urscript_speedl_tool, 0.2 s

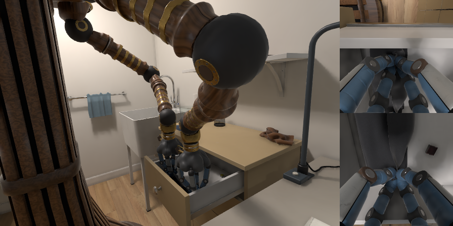R 75 447 634, 4 100 -2, 96 -4 -26, 5, tips 0 -14 180, 11 2 181, 0 11 182, -10 2 179. L -21 447 799, 1 100 4, 26 -4 96, 0, tips 0 9 181, 12 -1 181, 2 -10 184, -12 1 182. Base. Camera 494, -1 18 98, 100 7 0

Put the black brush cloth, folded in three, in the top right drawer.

speedl(in_tool([-0.027, -0.029, 0.004, 0.08, -0.08, 0.00]), a=5) # right
rq_move(255) # right
set_thumb([0.000, 0.000, 0.000]) # right
set_index([0.000, 0.000, 0.000]) # right
set_middle([0.000, 0.000, 0.000]) # right
set_ring([0.000, 0.000, 0.000]) # right
speedl(in_tool([0.027, -0.027, 0.002, 0.09, 0.08, 0.00]), a=5) # left
rq_move(255) # left
set_thumb([0.000, 0.000, 0.000]) # left
set_index([0.000, 0.000, 0.000]) # left
set_middle([0.000, 0.000, 0.000]) # left
set_ring([0.000, 0.000, 0.000]) # left
set_base([0.000, 0.000, 0.00])
